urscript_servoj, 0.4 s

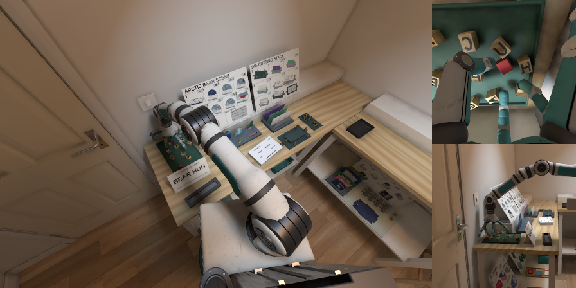R joints -32 71 54 0 55 60, 656 372 859, 0 0 -100, 88 -47 0, 52, tips 0 -34 147, 113 -37 129, 20 28 147, -20 28 147, -113 -37 129. Torso joints 768. Base. Camera 14 180 1703, 56 -8 -83, -13 -99 0
servoj([-0.5564, 1.2402, 0.9421, 0.0038, 0.9571, 1.0429])
rq_move(171)
set_thumb([0.000, -0.034, 0.147])
set_index([0.113, -0.037, 0.129])
set_middle([0.020, 0.028, 0.147])
set_ring([-0.020, 0.028, 0.147])
set_little([-0.113, -0.037, 0.129])
set_torso([0.768])
set_base([0.000, 0.000, 0.0000])

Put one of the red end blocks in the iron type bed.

servoj([-0.5564, 1.2753, 0.9207, 0.0039, 0.9433, 1.0420])
set_index([0.112, -0.036, 0.130])
set_middle([0.020, 0.028, 0.146])
set_little([-0.112, -0.037, 0.129])
